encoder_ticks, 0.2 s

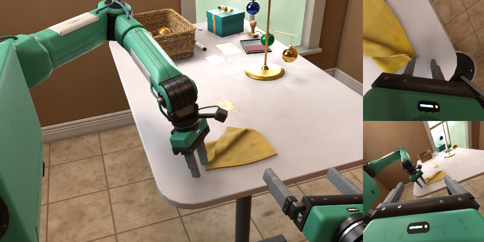R joints 35 43 -22 104 126 -65 138, 564 -159 973, 3 100 -7, 97 -4 -26, 110. L joints 91 47 -106 125 -106 66 37, 484 142 776, 16 -17 -97, -70 -71 1, 40. Torso joints 503. Camera 282 -520 1373, 20 81 -55, 96 -28 -7
2446,2532,1799,3236,3481,1306,3617,110,3085,2578,845,3468,840,2798,2469,40,503

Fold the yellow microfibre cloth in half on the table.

2444,2532,1799,3236,3481,1306,3616,110,3083,2564,828,3466,831,2796,2484,40,504
